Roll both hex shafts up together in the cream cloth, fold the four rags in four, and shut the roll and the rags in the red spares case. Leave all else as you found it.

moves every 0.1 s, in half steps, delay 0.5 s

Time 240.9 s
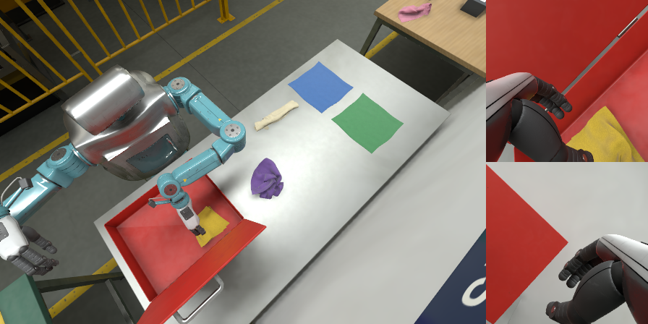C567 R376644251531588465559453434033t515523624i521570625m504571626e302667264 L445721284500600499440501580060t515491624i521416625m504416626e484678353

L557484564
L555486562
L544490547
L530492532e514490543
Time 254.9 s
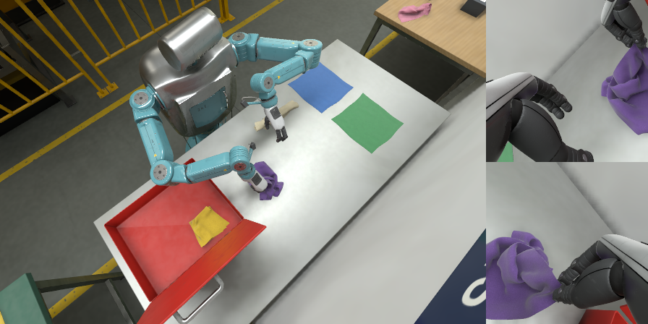C567 R503723323483597514574522437000t515542625i521552626m504546625e423690322 L523706373500600500439500579060t515491624i521416625m504416626e559671444

R498430512487506485500
R494430509486506487500
R493430505486506489500
R493428507486506487500
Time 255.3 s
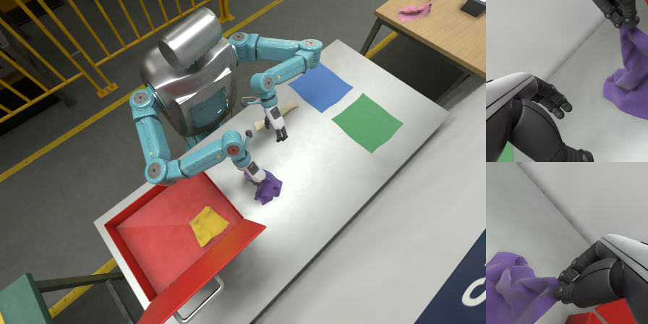C567 R503708325495600505573507432000t516545624i521554627m504545625e421684321 L523706373500600500439500579060t515491624i521416625m504416626e559671444

R492430509486504487500e497460504
R493430507486504487500e493460503
R493430505486506487500
R493430505486506487500
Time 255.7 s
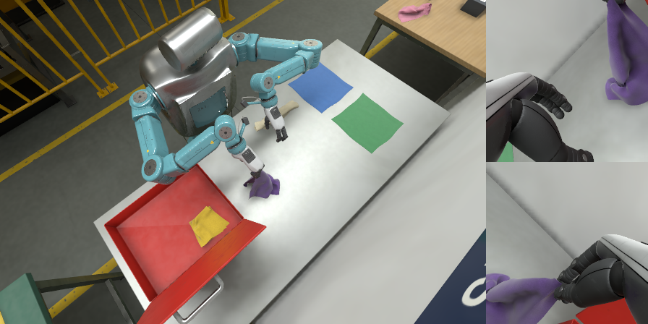C567 R503692326506600493569491429000t515546624i522555627m503546625e421676321 L523706373500600500439500579060t515491624i521416625m504416626e559671444

R493430507484506487500e496458507
R493432507486504487500e484448507
R493448505490504490500e484454507
R495466503493504495500e491474504
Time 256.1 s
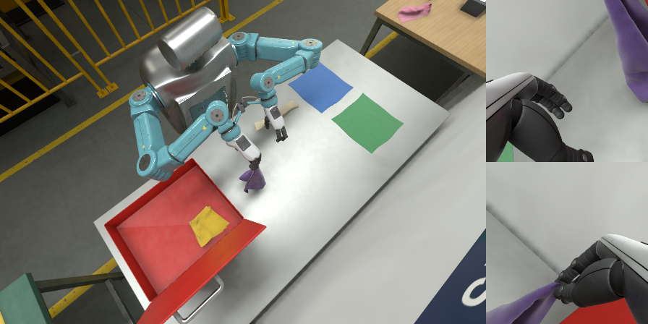C567 R502678328514598484566479428000t515546624i522554627m504545625e421670322 L523706373500600500439500579060t515491624i521416625m504416626e559671444

R500482502496502497500
hold
hold
hold
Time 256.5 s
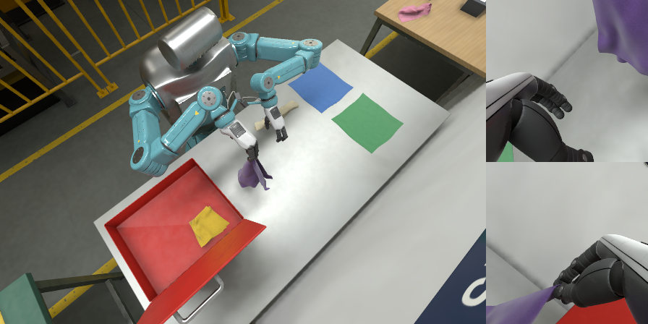C567 R500663328523593473560465428000t516546624i522555627m504545625e419659323 L523706373500600500439500579060t515491624i521416625m504416626e559671444

hold
hold
hold
hold
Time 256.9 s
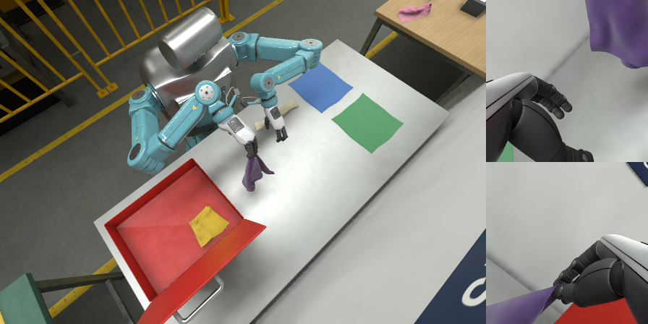C567 R500661329524593471559463428000t516546624i522555627m504545625e419657324 L523706373500600500439500579060t515491624i521416625m504416626e559671444

hold
hold
hold
hold
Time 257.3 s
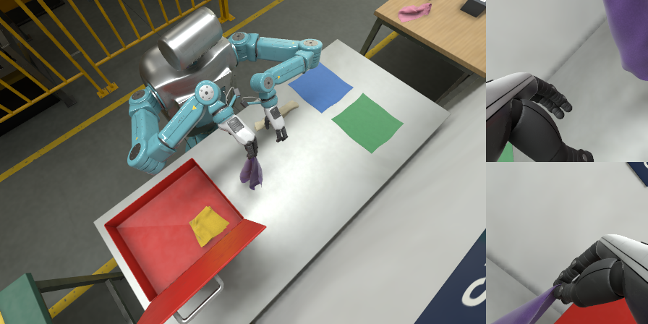C567 R500661329524593471559463428000t516546624i522555627m504545625e419657324 L523706373500600500439500579060t515491624i521416625m504416626e559671444

hold
hold
hold
hold
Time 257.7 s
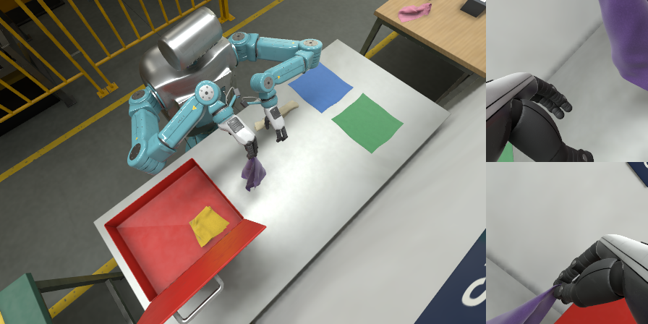C567 R500661329524593471559463428000t516546624i522555627m504545625e419657324 L523706373500600500439500579060t515491624i521416625m504416626e559671444

hold
hold
hold
hold
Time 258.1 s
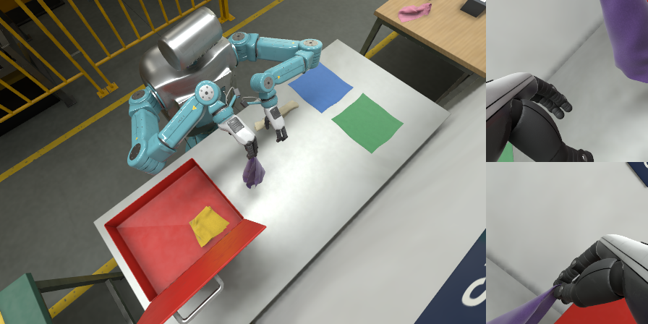C567 R500661329524593471559463428000t516546624i522555627m504545625e419657324 L523706373500600500439500579060t515491624i521416625m504416626e559671444

hold
hold
hold
hold
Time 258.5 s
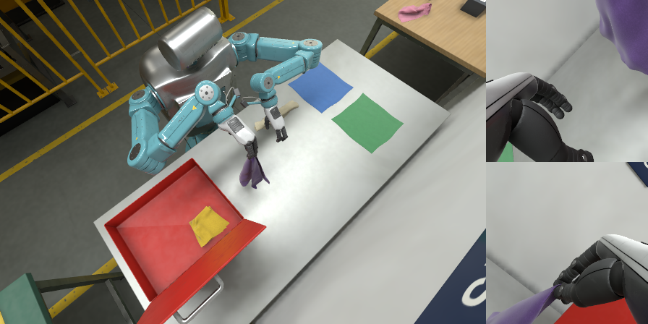C567 R500661329524593471559463428000t516546624i522555627m504545625e419657324 L523706373500600500439500579060t515491624i521416625m504416626e559671444

hold
hold
hold
hold
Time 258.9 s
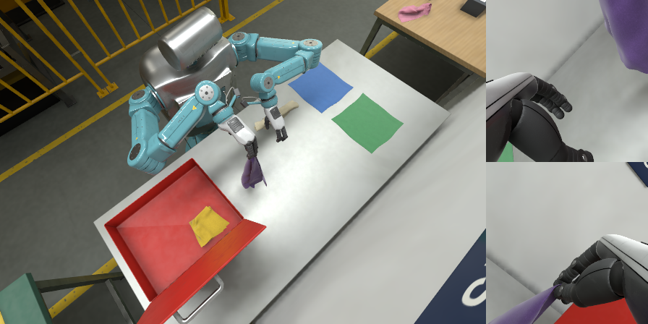C567 R500661329524593471559463428000t516546624i522555627m504545625e419657324 L523706373500600500439500579060t515491624i521416625m504416626e559671444

hold
hold
hold
hold
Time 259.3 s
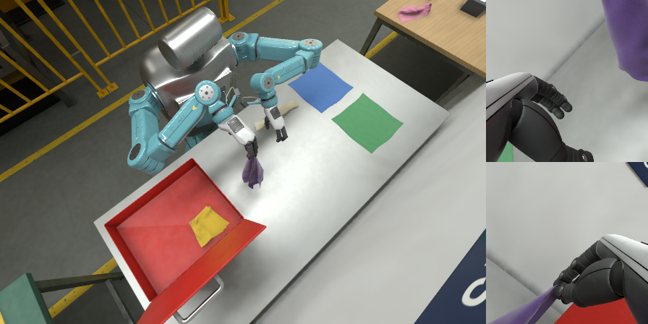C567 R500661329524593471559463428000t516546624i522555627m504545625e419657324 L523706373500600500439500579060t515491624i521416625m504416626e559671444

hold
hold
hold
hold
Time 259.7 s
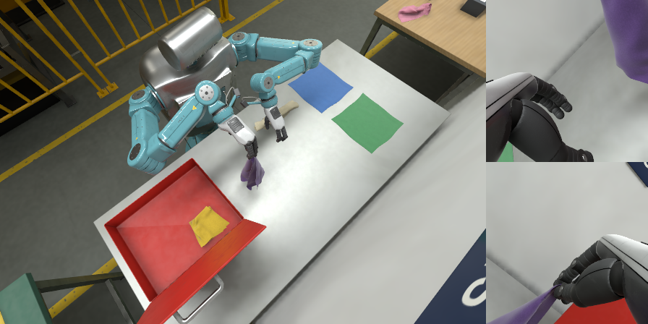C567 R500661329524593471559463428000t516546624i522555627m504545625e419657324 L523706373500600500439500579060t515491624i521416625m504416626e559671444

hold
hold
hold
hold
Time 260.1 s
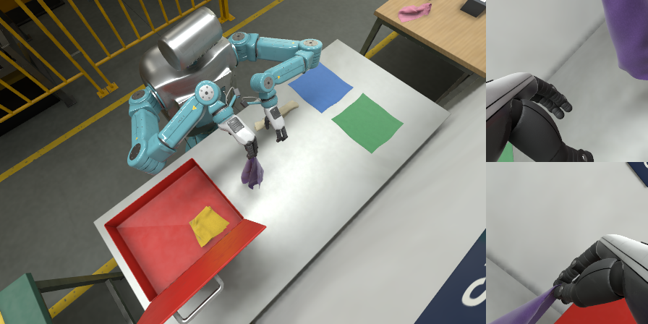C567 R500661329524593471559463428000t516546624i522555627m504545625e419657324 L523706373500600500439500579060t515491624i521416625m504416626e559671444

hold
hold
hold
hold
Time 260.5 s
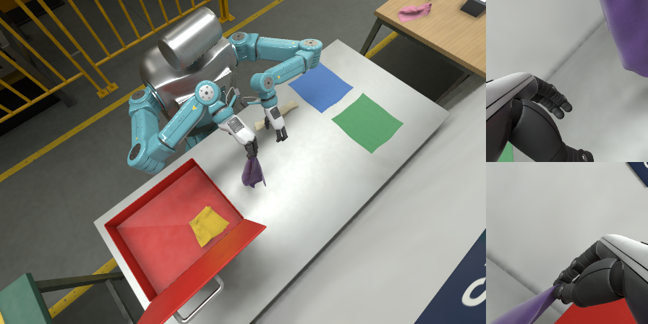C567 R500661329524593471559463428000t516546624i522555627m504545625e419657324 L523706373500600500439500579060t515491624i521416625m504416626e559671444

hold
hold
hold
hold
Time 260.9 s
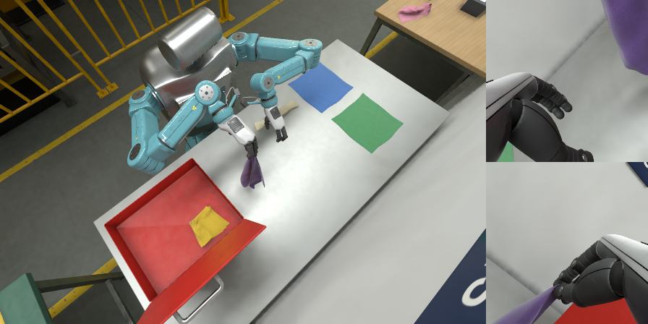C567 R500661329524593471559463428000t516546624i522555627m504545625e419657324 L523706373500600500439500579060t515491624i521416625m504416626e559671444

hold
hold
hold
hold
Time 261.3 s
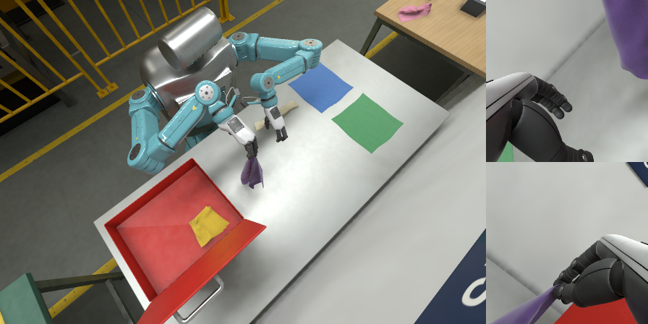C567 R500661329524593471559463428000t516546624i522555627m504545625e419657324 L523706373500600500439500579060t515491624i521416625m504416626e559671444

hold
hold
hold
hold
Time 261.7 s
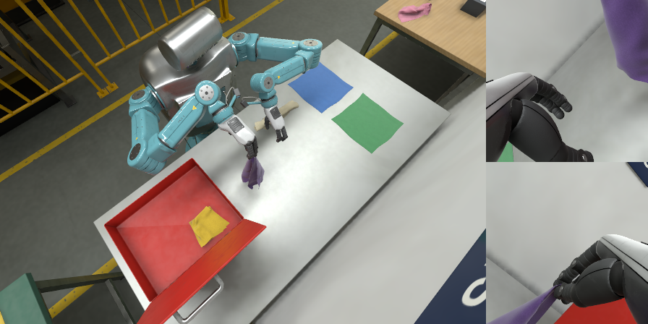C567 R500661329524593471559463428000t516546624i522555627m504545625e419657324 L523706373500600500439500579060t515491624i521416625m504416626e559671444

hold
hold
hold
hold
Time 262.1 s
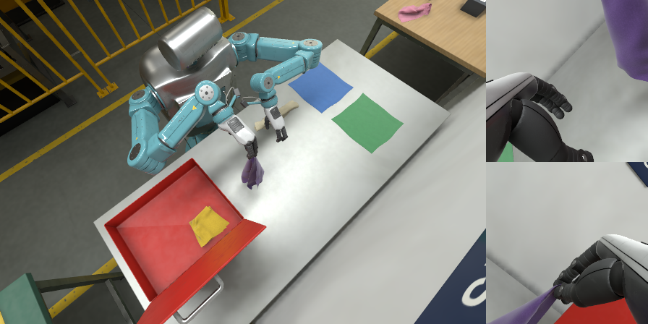C567 R500661329524593471559463428000t516546624i522555627m504545625e419657324 L523706373500600500439500579060t515491624i521416625m504416626e559671444

hold
hold
hold
hold
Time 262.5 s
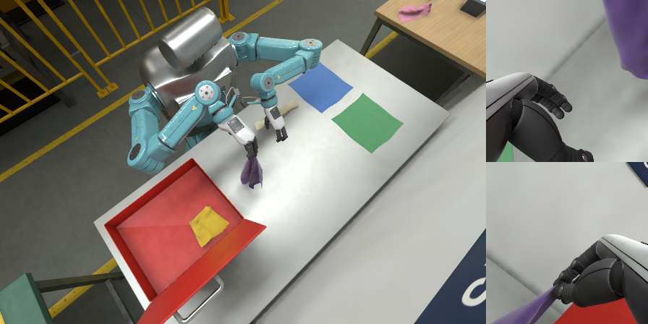C567 R500661329524593471559463428000t516546624i522555627m504545625e419657324 L523706373500600500439500579060t515491624i521416625m504416626e559671444

hold
hold
hold
hold
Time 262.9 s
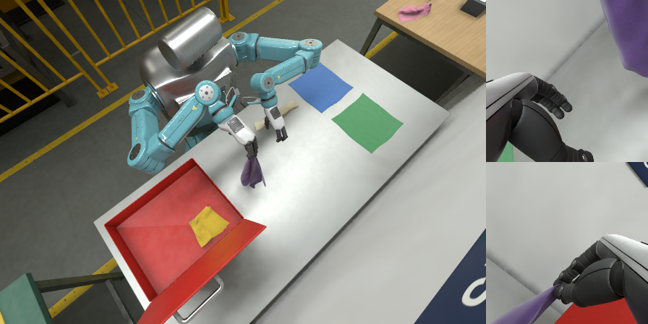C567 R500661329524593471559463428000t516546624i522555627m504545625e419657324 L523706373500600500439500579060t515491624i521416625m504416626e559671444

hold
hold
hold
hold
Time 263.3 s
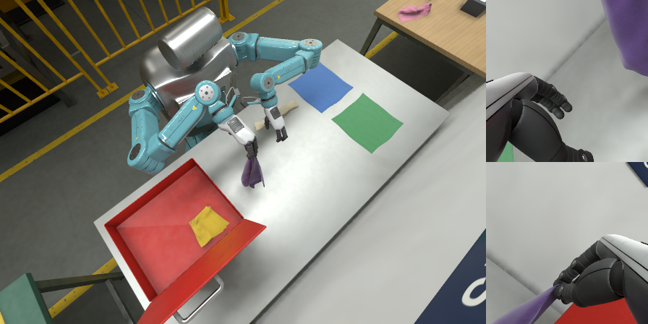C567 R500661329524593471559463428000t516546624i522555627m504545625e419657324 L523706373500600500439500579060t515491624i521416625m504416626e559671444

hold
hold
hold
hold
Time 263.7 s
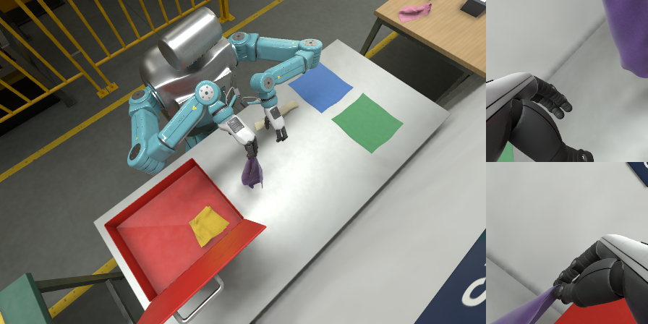C567 R500661329524593471559463428000t516546624i522555627m504545625e419657324 L523706373500600500439500579060t515491624i521416625m504416626e559671444

hold
hold
hold
hold
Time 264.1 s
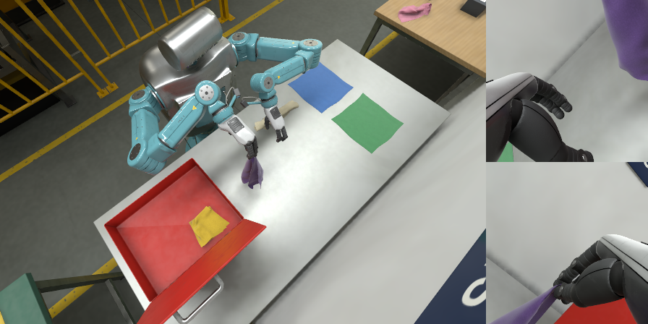C567 R500661329524593471559463428000t516546624i522555627m504545625e419657324 L523706373500600500439500579060t515491624i521416625m504416626e559671444

R498502498500494500500 L501502496497500504500t500499500i500501500m500502500
R498504498500486500500 L504502491495500505500t500493500i500505500m500505500
R498508498500480500500 L505504487494500509500t500490500m500505500
R500508500500476502500 L505504485492500511500t500495500i500505500m500506500
R500510500500474502500 L505504483489500512500t500496500i500505500m500506500
R498508498500474500500 L505504483489500512500t500499500i500502500m500501500
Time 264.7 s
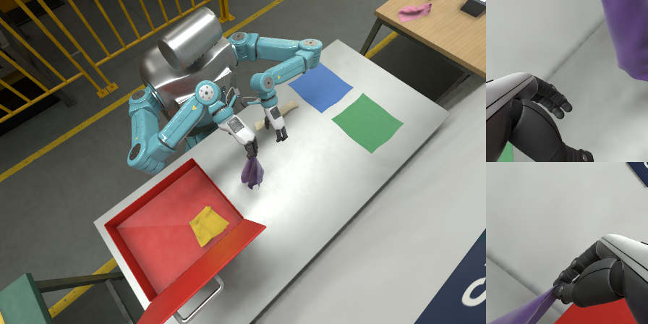C567 R500661329524593471559463429000t516546624i522555627m504545625e419657324 L523706373499600500439500579060t515491624i521416625m504416626e559671444

R498508498502474500500 L503506482491500513500t501490499i500507499m500503499
R498508498502474502500 L505506483491500513500t500499500i500502500
R500510498500474502500 L505506483489500512500t500493499i500506499m500505499
R500510500500474500500 L505506483489500512500t499503500i500499500m500500501
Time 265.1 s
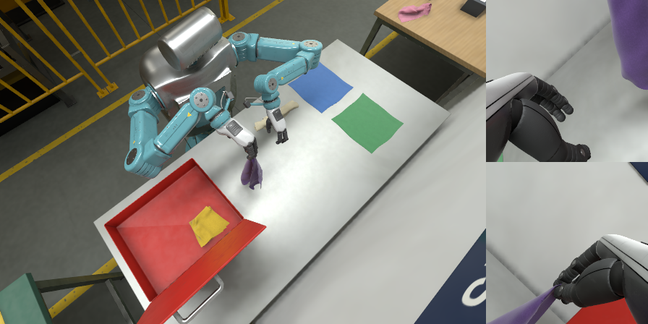C567 R500662328527593475570463439000t516546624i522554627m504545625e415660322 L524707369493600495439500579046t515483624i521422626m504422626e560673446

R500510500502474500500 L505504483489500512500m500499500
R498508498502474502500 L505504483491500513500m500498500
R500508498500474502500 L505506483491500513500
R500508498500474500500 L505506483491500513500t500501500
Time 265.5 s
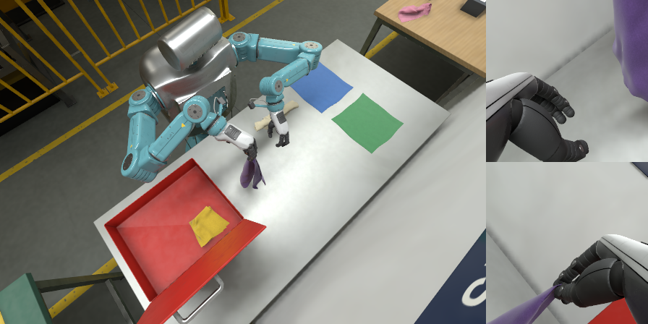C567 R500664328530593481581464453000t515546624i522554627m504545625e411665319 L524708365484598488439500579037t516478624i521427625m504426625e561676448

R500510498502474500500 L505506483489498512500
R498510498502474502500 L505506483489498512500
R500510498500474502500 L503506482489500512500
R500508498500474500500 L503506482492500511500
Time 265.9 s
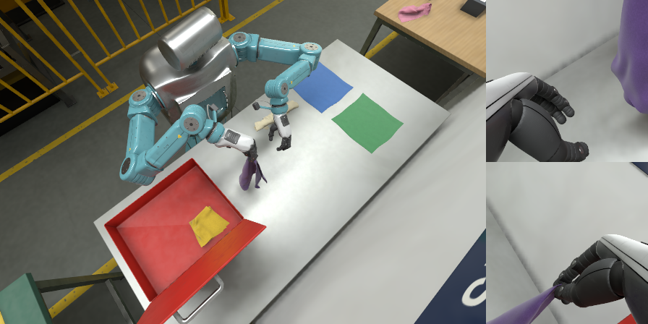C567 R500666328532594487588465469000t515546624i522554626m504545624e407669318 L525709362475595481439500580039t515480624i521426625m504426625e562680450

R500510498502474502500 L505506483492500511500
R500510498502474502500 L505506483489500512500
R500508500500474502500 L505506483489500512500
R500508500500474500500 L505506483489500512500
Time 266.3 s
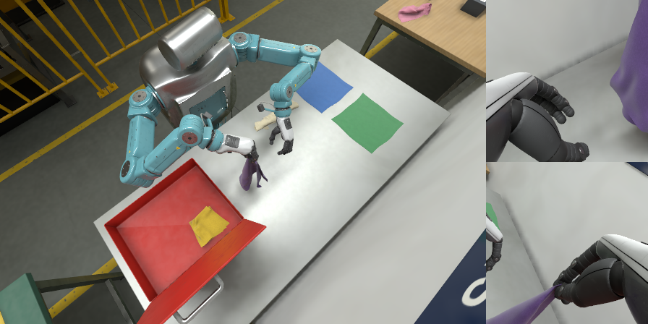C567 R500668328533594494593466486000t515546624i522554626m504545624e405673317 L526710358467591474439500579040t515481624i521426625m504425625e562684452

R500510498500474502500 L503506482491500513500
R500510498502474502500e508504502 L503506482491500513500
R500508500502474502500 L504506480489500512500
R500508498500474500500 L503506482489500512500
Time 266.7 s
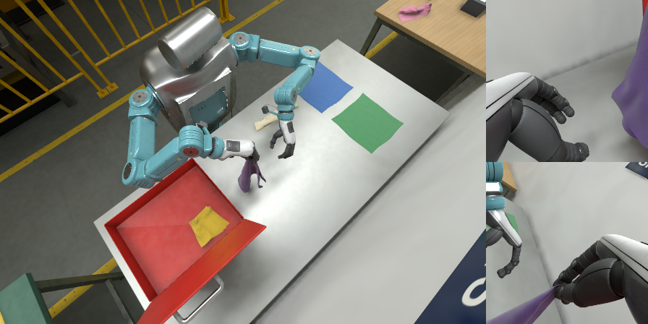C567 R500670328533594500594467504000t515546624i522553626m504545624e405676317 L527711354459586469439500579040t515481624i521426625m504425625e562687453

R500510498500474500500i497477489 L505506483491500513500
R500510498502476502500 L503506482492500511500
R502506500502480502500 L503506486492500509500e500506500
R500504500500486502500 L502504490495500507500
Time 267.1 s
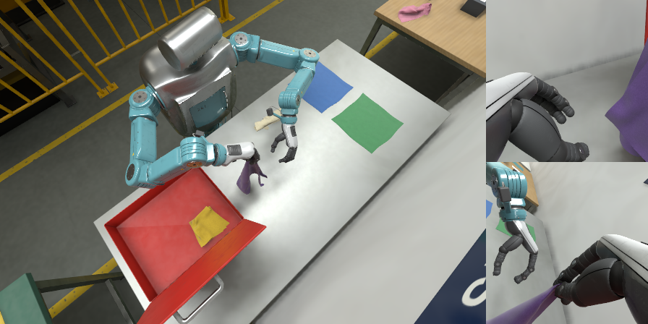C567 R500672328531595507592468521000t515547623i522554627m504544624e407678317 L527712350452580463439500579040t515481624i521426625m504425625e561691454

R500502500
hold
R500500500
hold
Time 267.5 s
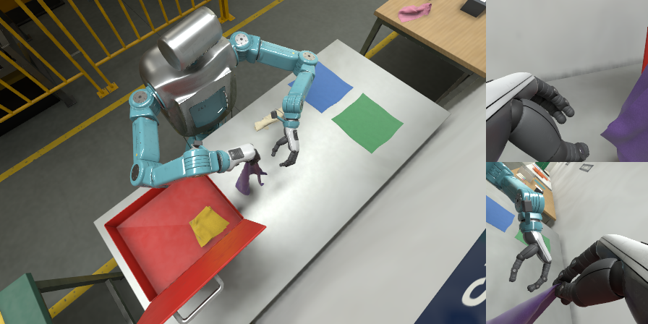C567 R500674328529595513587469537000t516548623i523554627m504544624e410679318 L528713346445573458439500579040t515481624i521426625m504425625e561694454

hold
hold
hold
hold
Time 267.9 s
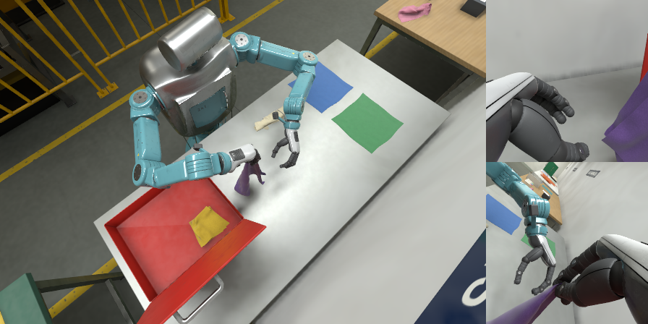C567 R500674328528595513586469541000t516548623i523554627m504544624e412679318 L528713345444571457439500579040t515481624i521426625m504425625e561694454

hold
hold
hold
hold
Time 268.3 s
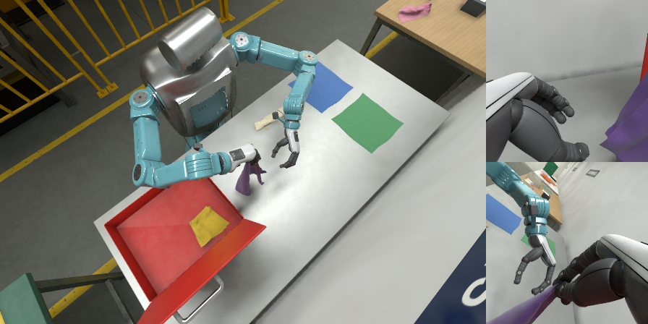C567 R500674328528595513586469541000t516548623i523554627m504544624e412679318 L528713345444571457439500579040t515481624i521426625m504425625e561694454

hold
hold
hold
hold
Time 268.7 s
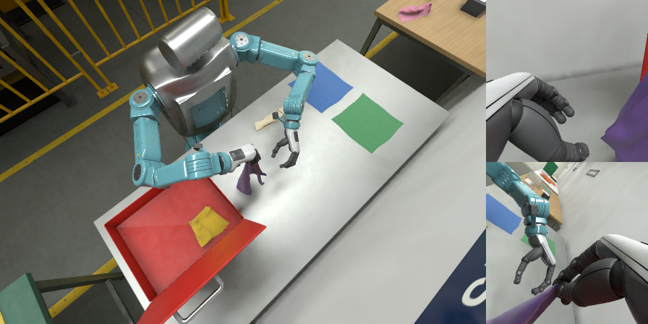C567 R500674328528595513586469541000t516548623i523554627m504544624e412679318 L528713345444571457439500579040t515481624i521426625m504425625e561694454

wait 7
L499502496500508500500t500496500i500503500m500504500
L496504489500518500500t500495500i500504500
L493508482500528500500i500504500m500504500
L492510478500534500500t500496500i500504500m500504500
L490510478500536500500t500497500i500504500m500504500
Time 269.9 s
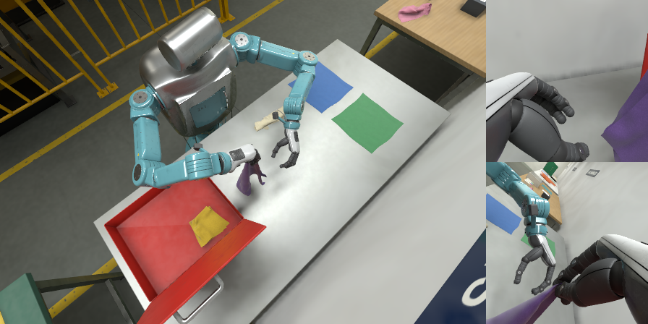C567 R500674328528595513586469541000t516548623i523554627m504544624e412679318 L528713345444571457439500579040t515481624i521426625m504425625e561694454

L490510478500536500500t500499500i500501500m500501500
L490510478500536500500t501491498i500505499m500503499
L491510476498536500500t501500500i500499500m500500501
L491508476498536500500t501494499i500504500m500502500
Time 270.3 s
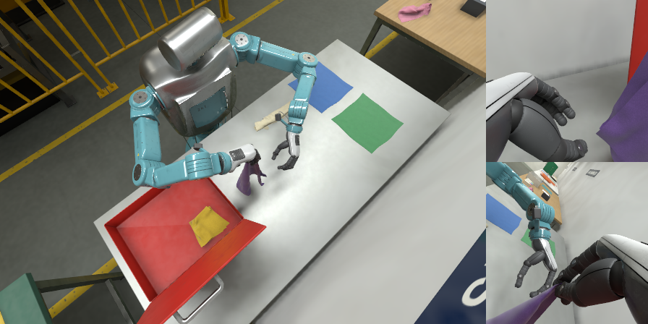C567 R500674328528595513586469541000t516548623i523554627m504544624e412679318 L527714342438571466452500588031t515476624i521430625m504430625e561694451

L488510477500536498500t499503501i500499501m500500501
L486512479500534498500t500498500i500502500m500502500
L485514481500532500500t499503501i500499500m501500500
L482518488500520500500i500499500m500500499
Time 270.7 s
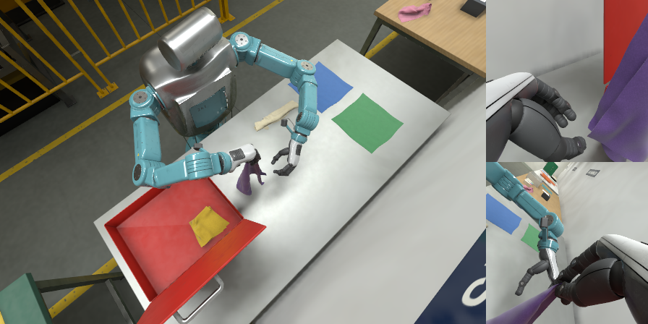C567 R500674328528595513586469541000t516548623i523554627m504544624e412679318 L524716338431571484476499597022t515471623i521435625m504433625e557696443

L476522497m500499500
L473528503
L473528503
L480522500
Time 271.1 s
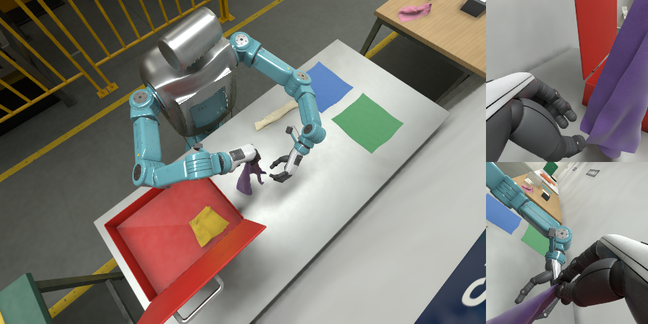C567 R500674328528595513586469541000t516548623i523554627m504544624e412679318 L522718334429571502502500600021t516470624i521435625m504434625e551698430

L486514499e501502504
hold
L498502502
hold
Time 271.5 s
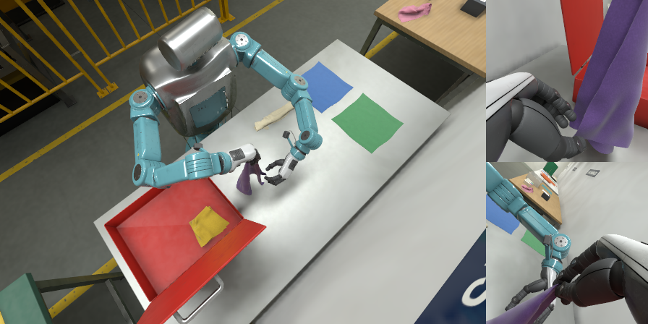C567 R500674328528595513586469541000t516548623i523554627m504544624e412679318 L517723334430571506508500600024t515472624i521434625m504433625e548700426

hold
hold
L498494500t500495500i500504500m500505500
L494488499
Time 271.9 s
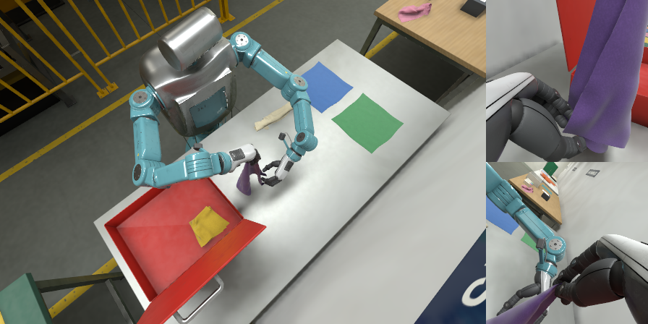C567 R500674328528595513586469541000t516548623i523554627m504544624e412679318 L514726334430571506508499600024t515473624i521434625m504433625e548701426

L494490499t500495500i500505500m500505500
Lt500495500i500505500m500505500
Lt500496500i500505500m500505500
Lt500496500i500505500m500505500
Lt500495500i500505500m500506500
Lt500495500i500505500m500505500
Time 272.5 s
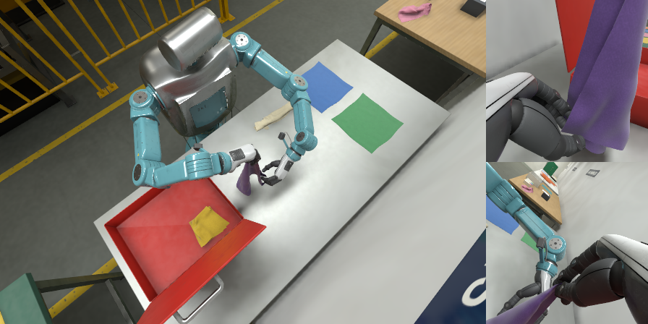C567 R500674328528595513586469541000t516548623i523554627m504544624e412679318 L513725334430571506508499600018t515469624i521437625m504437625e548701426

Lt500495500i500505500m500506500
Lt500495500i500506500m500506500
Lt500494500i500506499m500506500
Lt500493499i500507498
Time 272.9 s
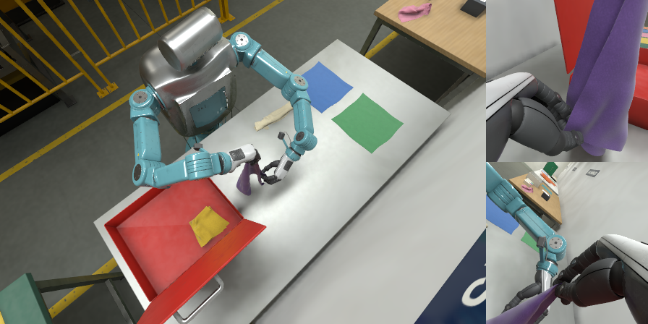C567 R500674328528595513586469541000t516548623i523554627m504544624e412679318 L513724334430571506508499600007t515464624i521443625m504443626e548700426

Lt500490497i499508498m500504498
Lt502478492i498515494m501507496
Lt503468485i497522490m501511493
Lt503466483i497524488
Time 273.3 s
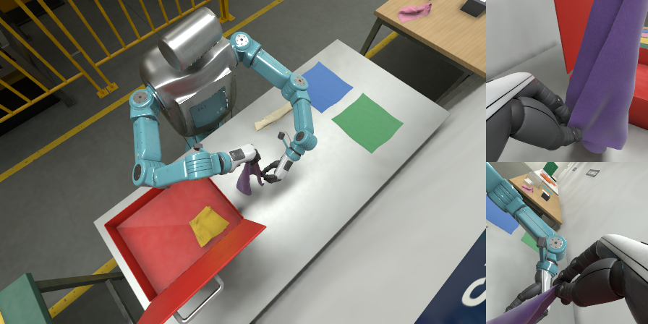C567 R500674328528595513586469541000t516548623i523554627m504544624e412679318 L513724334430571506508499600000t515461625i521447626m504449626e548700426

Li497523489
Lt504467484
hold
L498498500m500511494
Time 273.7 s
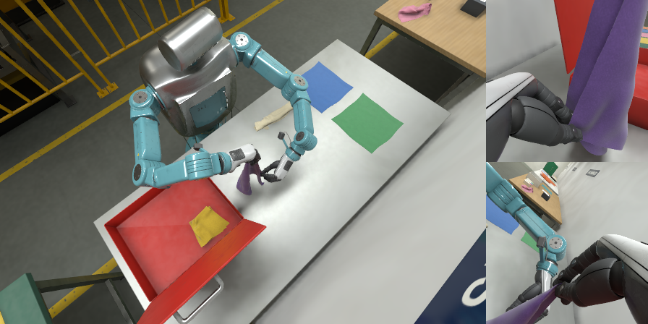C567 R500674328528595513586469541000t516548623i523554627m504544624e412679318 L513724334430571506508499600000t515460626i522448626m504452626e548700426

hold
hold
hold
hold
